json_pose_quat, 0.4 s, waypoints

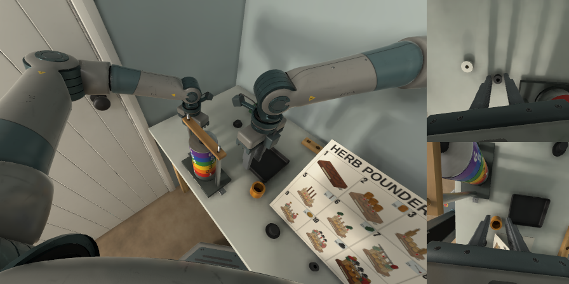R 435 -70 153, -1 0 -100, 71 -70 0, 39. L 603 159 16, -1 0 -100, -53 -85 0, 32. Base. Head 8 52. Camera 131 11 625, 61 9 -79, 14 -99 0
{"right": {"position": [0.435, -0.070, 0.153], "rotation": [0.001, 0.923, 0.385, -0.003], "gripper": 0.039}, "left": {"position": [0.603, 0.159, 0.016], "rotation": [0.001, -0.961, 0.278, 0.003], "gripper": 0.032}, "base": [0.000, 0.000, 0.000], "head": [0.141, 0.908]}

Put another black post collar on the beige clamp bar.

{"left": {"position": [0.603, 0.160, 0.016], "rotation": [0.003, -0.961, 0.277, 0.000], "gripper": 0.015}}
